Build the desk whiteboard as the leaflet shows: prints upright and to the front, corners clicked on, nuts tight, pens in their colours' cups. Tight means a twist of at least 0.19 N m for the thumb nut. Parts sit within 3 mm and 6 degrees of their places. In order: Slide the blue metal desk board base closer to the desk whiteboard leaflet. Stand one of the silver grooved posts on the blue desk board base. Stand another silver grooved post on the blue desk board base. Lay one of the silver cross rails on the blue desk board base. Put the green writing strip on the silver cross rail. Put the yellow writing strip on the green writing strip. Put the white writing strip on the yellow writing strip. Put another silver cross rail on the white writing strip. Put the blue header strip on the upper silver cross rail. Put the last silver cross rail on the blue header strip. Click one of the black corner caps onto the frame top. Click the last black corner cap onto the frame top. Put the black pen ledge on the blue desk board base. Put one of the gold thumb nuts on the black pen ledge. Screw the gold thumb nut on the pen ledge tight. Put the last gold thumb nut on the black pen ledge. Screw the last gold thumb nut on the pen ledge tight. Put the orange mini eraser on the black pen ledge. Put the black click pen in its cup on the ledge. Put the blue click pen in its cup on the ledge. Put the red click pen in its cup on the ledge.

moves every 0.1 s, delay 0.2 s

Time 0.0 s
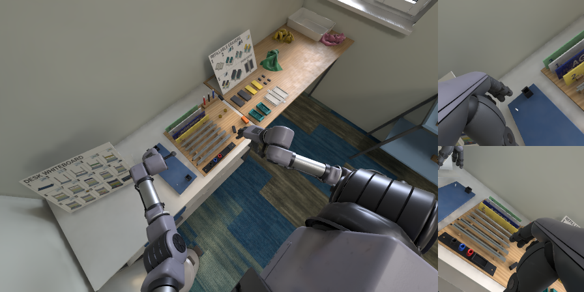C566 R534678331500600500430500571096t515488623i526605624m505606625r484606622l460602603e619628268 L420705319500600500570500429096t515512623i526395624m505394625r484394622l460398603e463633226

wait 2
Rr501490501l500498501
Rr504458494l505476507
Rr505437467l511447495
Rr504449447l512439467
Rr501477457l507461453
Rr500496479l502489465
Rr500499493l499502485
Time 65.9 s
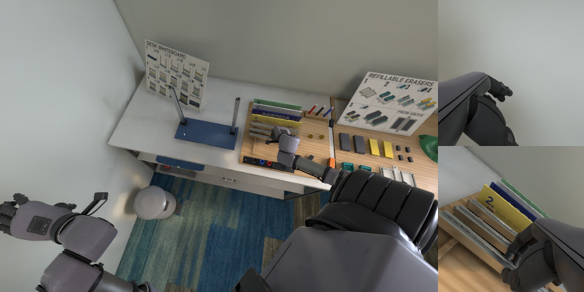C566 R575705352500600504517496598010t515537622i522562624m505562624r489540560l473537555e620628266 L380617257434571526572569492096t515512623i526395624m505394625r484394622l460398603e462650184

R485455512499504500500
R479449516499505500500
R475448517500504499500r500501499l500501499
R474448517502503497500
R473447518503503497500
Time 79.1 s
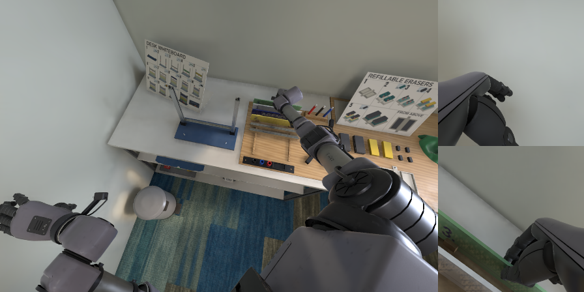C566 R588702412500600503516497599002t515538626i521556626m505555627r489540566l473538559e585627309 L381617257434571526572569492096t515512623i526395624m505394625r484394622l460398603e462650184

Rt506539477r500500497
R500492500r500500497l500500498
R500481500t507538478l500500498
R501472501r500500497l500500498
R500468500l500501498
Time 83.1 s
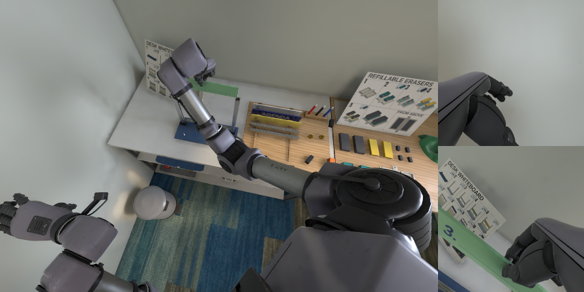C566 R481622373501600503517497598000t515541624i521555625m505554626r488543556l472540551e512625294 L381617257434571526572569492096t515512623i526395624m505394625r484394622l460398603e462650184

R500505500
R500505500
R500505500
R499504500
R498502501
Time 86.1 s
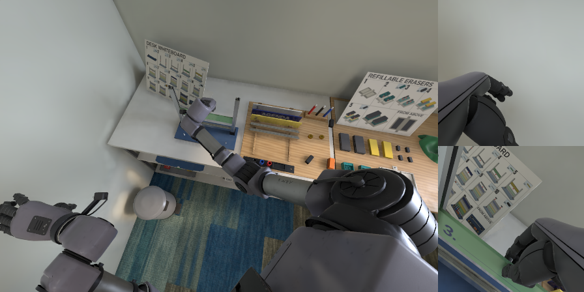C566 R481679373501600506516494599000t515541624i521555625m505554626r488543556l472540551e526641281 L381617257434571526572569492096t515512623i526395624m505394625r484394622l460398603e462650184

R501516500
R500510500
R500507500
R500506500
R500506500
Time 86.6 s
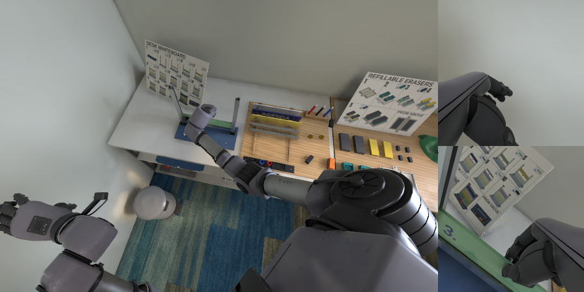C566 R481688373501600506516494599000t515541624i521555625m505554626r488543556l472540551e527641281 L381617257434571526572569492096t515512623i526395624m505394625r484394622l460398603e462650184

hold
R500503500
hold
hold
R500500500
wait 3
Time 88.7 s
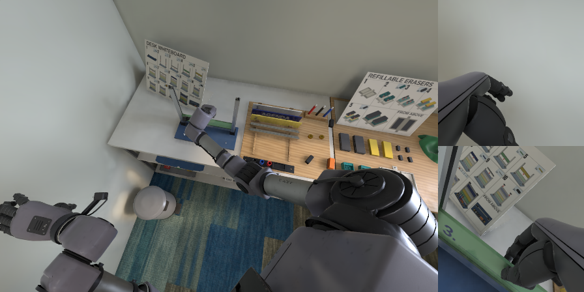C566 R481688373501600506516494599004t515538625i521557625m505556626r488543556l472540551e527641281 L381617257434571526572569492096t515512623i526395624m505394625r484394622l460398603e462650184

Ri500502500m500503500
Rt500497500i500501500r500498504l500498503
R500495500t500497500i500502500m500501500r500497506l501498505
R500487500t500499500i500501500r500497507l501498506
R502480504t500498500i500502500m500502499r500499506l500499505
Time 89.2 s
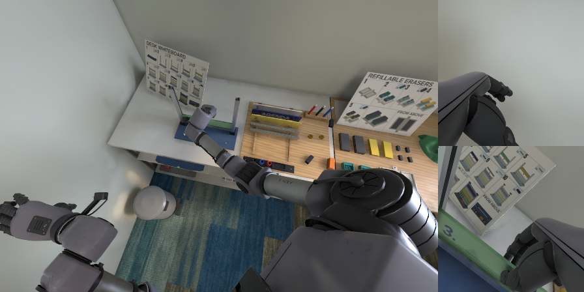C566 R481688373501600506516494599013t515533624i522561625m505561626r488541559l473539553e527641281 L381617257434571526572569492096t515512623i526395624m505394625r484394622l460398603e462650184

R506476510501500501500m500502500r500500504l500500504
R513470520502500503500
R521465529503500505500t501499500r500500501
R524465531503501506500r500500501
R522469525503501506500
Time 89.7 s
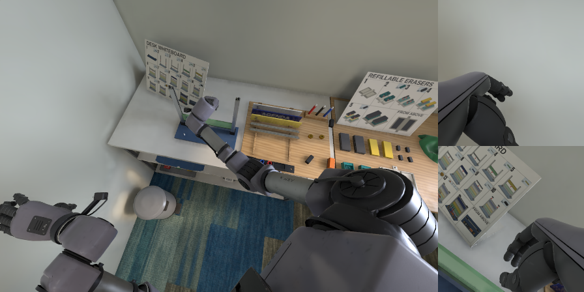C566 R486674381497600509516492598017t515531624i522563625m505563625r489540565l473538559e531641286 L381617257434571526572569492096t515512623i526395624m505394625r484394622l460398603e462650184

R524470521503501506500
R529470519503501506500t500499500i500501500m500501500
R539468518504501507500
R549468514504501508500
R556474507503501508500
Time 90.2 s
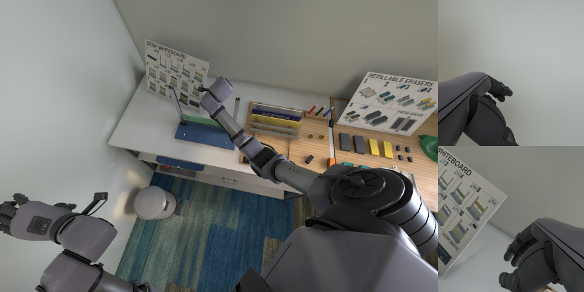C566 R498659392486598514519489598018t515530624i522563625m505563625r489540566l473538559e541640294 L381617257434571526572569492096t515512623i526395624m505394625r484394622l460398603e462650184

R560483499501502506500i500501500
R562495489499502504500i500500501
R559505482496502502500
R554515477493502499500
R551522476490502497500
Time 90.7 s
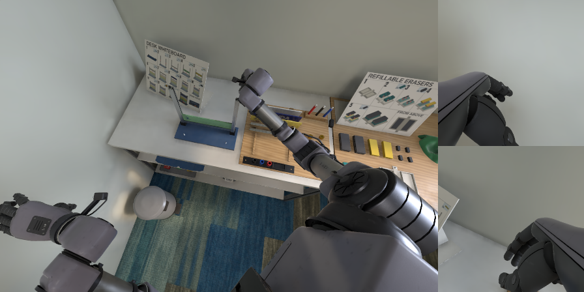C566 R532650390476596516523489597019t515530624i522564626m505564625r489540566l473538559e591632300 L381617257435571526572569491096t515512623i526395624m505394625r484394622l460398603e462650184

R547529477489502496500
R544532479489502495500
R539531484491502495500
R533527491494501496500
R533526498497500496500t500499500i500501499m500501500
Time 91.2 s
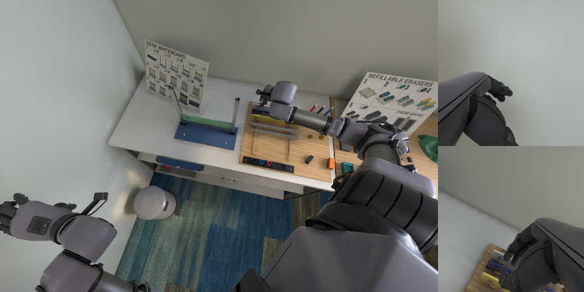C566 R554663379483599501526503596019t515530624i522564626m505564625r489540566l473538559e618609301 L381618257435571526572569492096t515512623i526395624m505394625r484394622l460398603e462650184

R538529504499498494500
R542534508501496492500i500501500
R543537511504493491500
R532536509505492493500
R519536505504495495500
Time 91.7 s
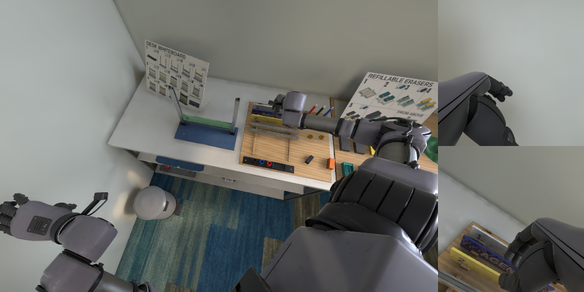C566 R577682381496600500521501598021t515529624i522565625m505565625r489540566l473538559e624604297 L381617257434571526572569492096t515512623i526395624m505394625r484394622l460398603e462650184

R507535502
R500534501501499499500
R499528501
R499519500
R500511500
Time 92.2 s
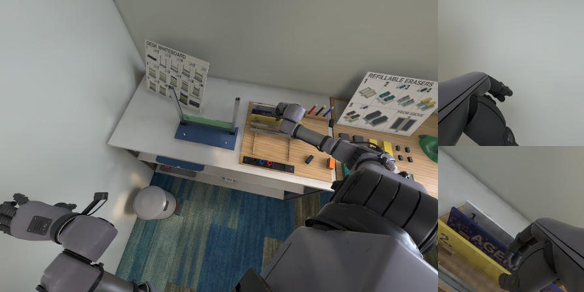C566 R582699383500600502516498599021t515529624i522565626m505565625r489540566l473538559e614624288 L381617257434571526572569492096t515512623i526395624m505394625r484394622l460398603e462650184

hold
R499501500
hold
Ri500499500
Rt500503500i500495500m500496500
Rt500504500i499494500m500495500
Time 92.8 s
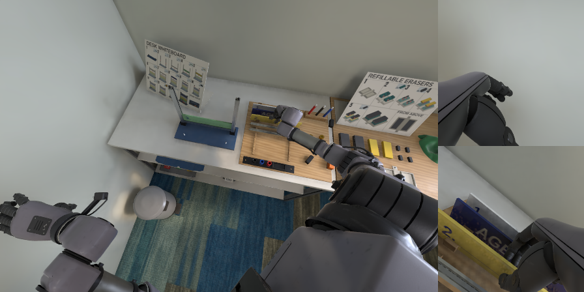C566 R582702382500600503516497599021t515529624i522565626m505565625r489540566l473538559e612627287 L381617257434571526572569492096t515512623i526395624m505394625r484394622l460398603e462650184

Ri499494500m500495500
Rt500503501i499494500m500495500
Rt500503500i499494499m500495500
Rt500504500i499493499m500495500
Rt500505500m500495500
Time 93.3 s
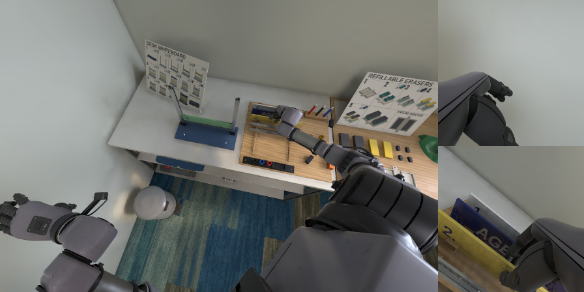C566 R582702382500600503516497599008t515534625i521556626m505557625r489540566l473538559e612627287 L381617257434571526572569492096t515512623i526395624m505394625r484394622l460398603e462650184

Rt500503500i500499500m500495500
R500492500t501515495i499493497m500494497r500500499l500500499
R500480500t503529486i499486493m500488492r500500497l500500497
R500469501t505537479i498480490m500484488
R500465501r500500497
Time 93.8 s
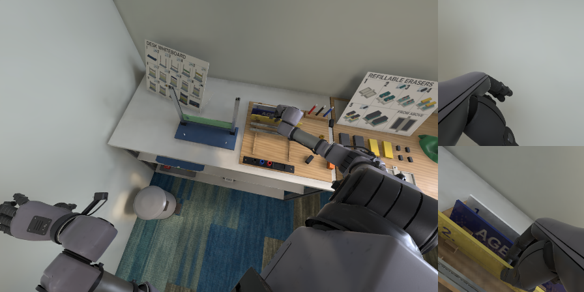C566 R582698382500600503517497599000t515538624i521553625m505553625r489540565l473538558e615623288 L381617257434571526572569492096t515512623i526395624m505394625r484394622l460398603e462650184

R494466502501501501500t506535480i498478489m500482489r500500497l500500498
R486470505503502502500t506535481m500482490l500500498
R476472508506502504500r500500497l500500498
R467470512509503505500r500501497l500501498
R461466514511504507500
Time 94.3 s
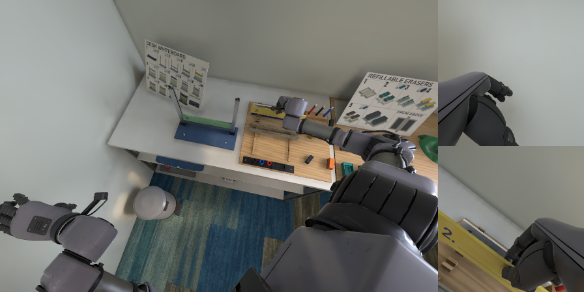C566 R576682385497600508519492598000t515539623i521553625m505553625r489540560l473538555e622610294 L381617257434571526572569492096t515512623i526395624m505394625r484394622l460398603e462650184

R455462514514505509500r500501497l500501498
R455462512516505509500
R452461510516505509500
R456466507514504507500r500501499l500501498
R464473504511502505500
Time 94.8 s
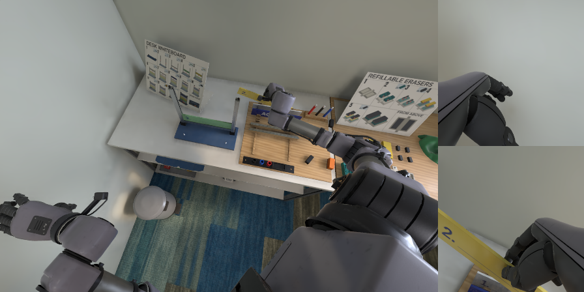C566 R553662392485593533530472591000t515539623i521553625m505552625r488541556l472539552e610624293 L381617257434571526572569492096t515512623i526395624m505394625r484394622l460398603e462650184

R465475501509501503500
R459472500507501502500
R450469499505501501500
R445467498503500499500
R443468495499498497500
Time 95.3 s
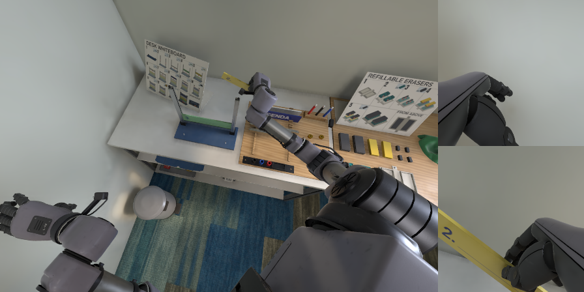C566 R531646393481586547534461585000t515539623i521553625m505552625r488542556l472540550e584640291 L381617257434571526571569492096t515512623i526395624m505394625r484394622l460398603e462650184

R442468493495496494500
R443471489490494492500
R441472485485493491500
R445475479482494490500
R449477472479496490500
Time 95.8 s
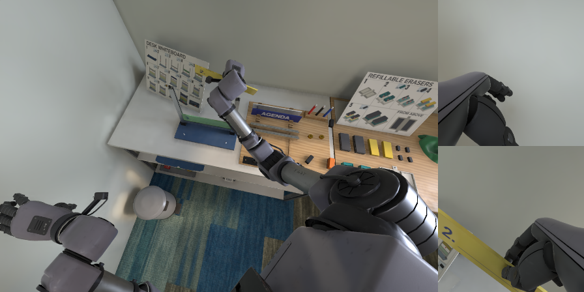C566 R500630388488593534523469592000t515539623i521553625m505552625r488542556l472540550e540640294 L381617257434571526571570492096t515512623i526395624m505394625r484394622l460398603e462650184

R458481470480498491500
R468486473483500493500
R483492483489500496500
R494497493
hold
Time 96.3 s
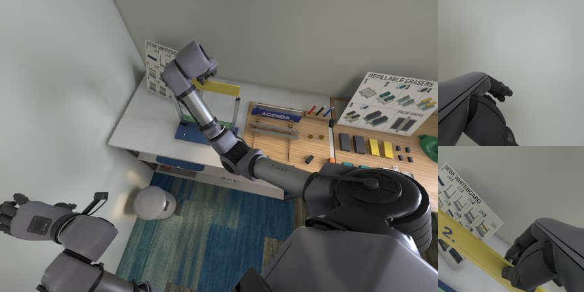C566 R482622374500600505517495598000t515539623i521553625m505552625r488542556l472540550e514626295 L381617257434571526571569492096t515512623i526395624m505394625r484394622l460398603e462650184

hold
Ri498477488r500501500
hold
hold
R501500501
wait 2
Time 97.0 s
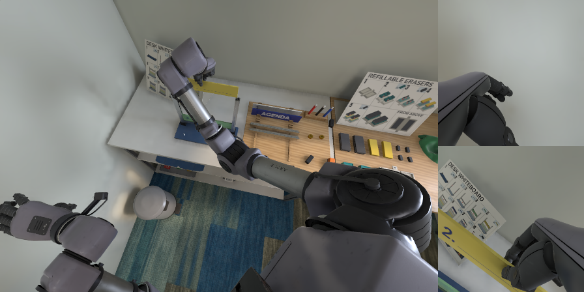C566 R481621373500600503517497598000t515539623i521553625m505552625r488543556l472540550e512625295 L381617257434571526572569492096t515512623i526395624m505394625r484394622l460398603e462650184

hold
R500501500
R500502500501500499500
R501503499503499499500
R501504499503498499500
R501505499503498499500
R500505500
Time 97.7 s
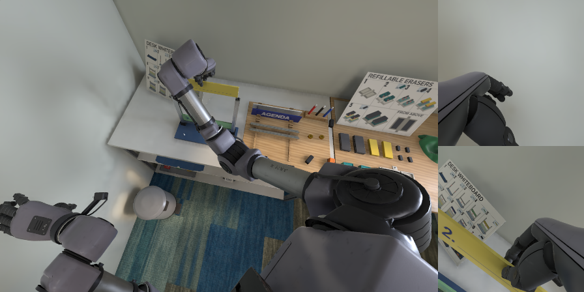C566 R482622373501600505517495598000t515539623i521553625m505552625r488543556l472540550e513626294 L381617257434571526572569492096t515512623i526395624m505394625r484394622l460398603e462650184

R500505500
R500505500
R500505500
R498504500
R497503501
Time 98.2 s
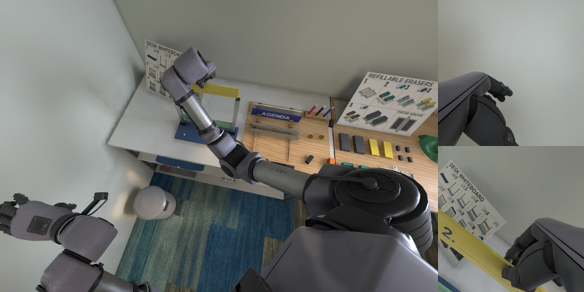C566 R482625373502600508515492599000t515539623i521553625m505552625r488543556l472540550e514628292 L381617257434571526572569492096t515512623i526395624m505394625r484394622l460398603e462650184

R498502501t507534482i498476488
R500503500501500501500
R501504499501500502500
R501504499500500502500
R501505500500500502500
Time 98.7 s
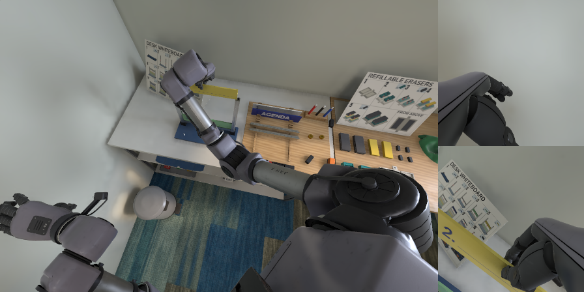C566 R481627373501600508515491599000t516539624i521553625m505552625r488543556l472540550e514629291 L381617257434571526572569492096t515512623i526395624m505394625r484394622l460398603e462650184

R501505500
R501503500
hold
hold
hold
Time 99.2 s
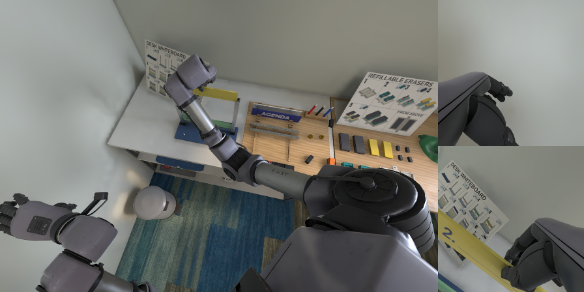C566 R481629373499600508515492599000t516538624i521553625m505552625r488543556l472540550e516630290 L381617257434571526572569492096t515512623i526395624m505394625r484394622l460398603e462650184

hold
Rt506535481m500484490
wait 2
R500513500
R500527500
R500537499
R500539500
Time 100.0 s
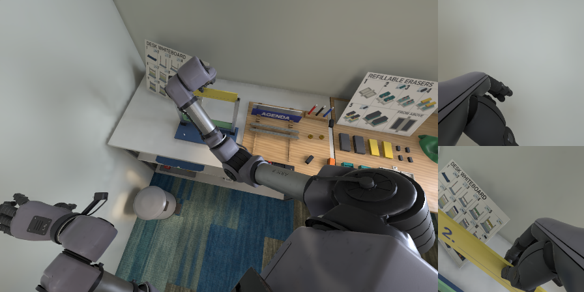C566 R481634373499600508515492599000t515539624i521553625m505552625r488543556l472540550e517632289 L381617257434571526572569492096t515512623i526395624m505394625r484394622l460398603e462650184

R500539500
R500539500
R500540500500500501500
R500538500
R500539500
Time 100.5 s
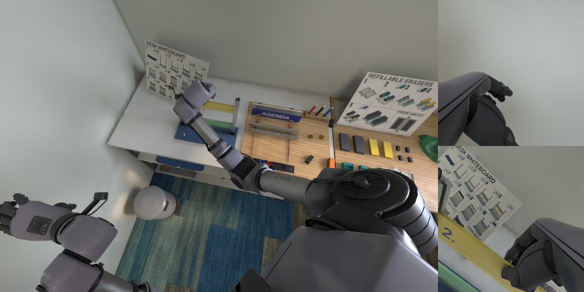C566 R481655373499600508515492599000t515539624i521553625m505552625r488543556l472540550e523638283 L381617257434571526572569492096t515512623i526395624m505394625r484394622l460398603e462650184

R500537500
R500528500
R500518500
R500511500
R501508500i498476487m500484491
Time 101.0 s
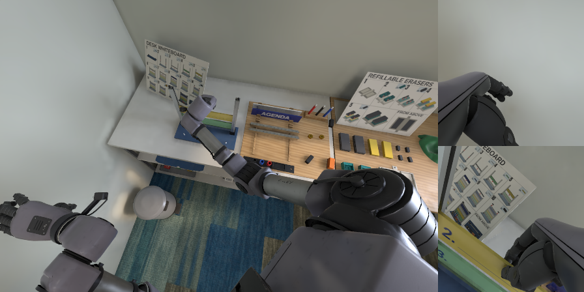C566 R481671373498600508515492599000t515539624i521553625m505552625r488543556l472540550e526641281 L381617257434571526572569492096t515512623i526395624m505394625r484394622l460398603e462650184

R500506500
R500506500
hold
R500502500
hold
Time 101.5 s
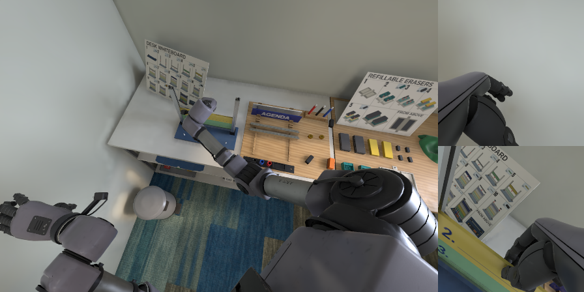C566 R481675373498600509515492599000t515539624i521553625m505552625r488543556l472540550e527642280 L381617257434571526572569492096t515512623i526395624m505394625r484394622l460398603e462650184

hold
R500500500
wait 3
R500500500
hold
hold
Rt505534482
Rt504525489i499482492m500489494
Rt501508498i500495498m500497499
Rt500499500i500501500m500501500
hold
Ri500501500
Rt500500499m500501500
Rt500498500i500503500m500503500
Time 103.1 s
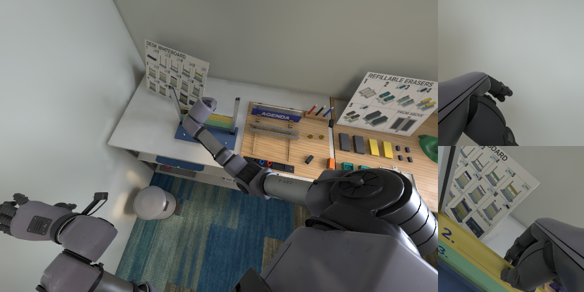C566 R481675373498600508515492599003t515536624i521555626m505554625r488543556l472540550e527641280 L381617257434571526572569492096t515512623i526395624m505394625r484394622l460398603e462650184

Rt500497499i500504499m500504499
Ri500503500m500503500
Rt500499500i500503500m500503500r500499502l500499502
R500498500t500498501i500504500m500504500r500498506l501498505
R500490500t500499501m500504500r500497507l501498507
R502482501t500498501i500503500m500504500r500498506
